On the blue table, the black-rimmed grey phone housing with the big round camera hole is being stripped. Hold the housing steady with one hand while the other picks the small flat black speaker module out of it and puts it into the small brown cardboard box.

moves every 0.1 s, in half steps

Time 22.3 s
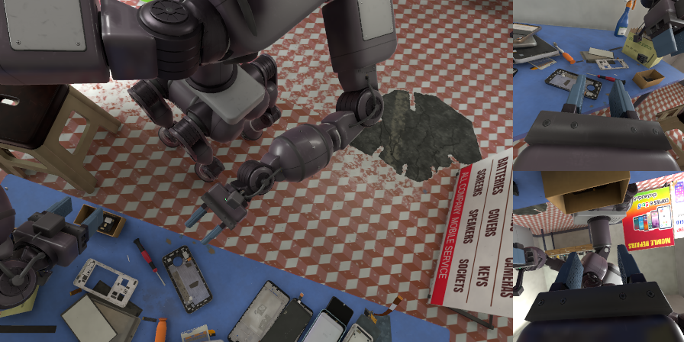C571 R429652278524560576404500530057e384592315 L485659265431510429428500570040e586658351

done
